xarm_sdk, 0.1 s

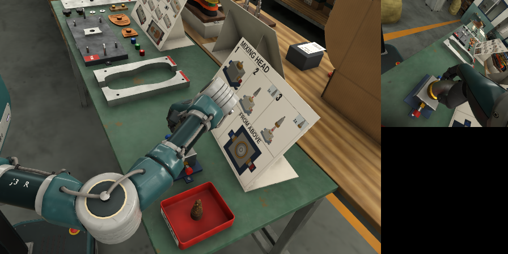R 555 -10 130, -1 0 -100, -41 91 0, 34, tips 14 23 124, 24 71 125, 5 72 125, -10 42 56, -22 42 51. Camera 421 -574 723, 20 69 -70, 98 -21 7
arm.set_servo_cartesian([555.2, -10.0, 129.9, 179.9, -0.4, -155.7])
arm.set_gripper_position(299)
arm.move_thumb(14.4, 22.6, 124.1)
arm.move_index(24.0, 71.2, 125.1)
arm.move_middle(5.4, 71.6, 125.0)
arm.move_ring(-10.2, 42.3, 56.0)
arm.move_little(-21.8, 41.7, 50.7)

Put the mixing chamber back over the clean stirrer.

arm.set_servo_cartesian([555.8, -11.1, 128.7, 180.0, -0.3, -155.8])
arm.set_gripper_position(166)
arm.move_thumb(19.5, 63.3, 106.9)
arm.move_index(21.1, 49.3, 118.2)
arm.move_middle(5.3, 50.5, 116.7)
arm.move_ring(-10.4, 42.6, 55.9)
arm.move_little(-21.1, 40.9, 51.1)
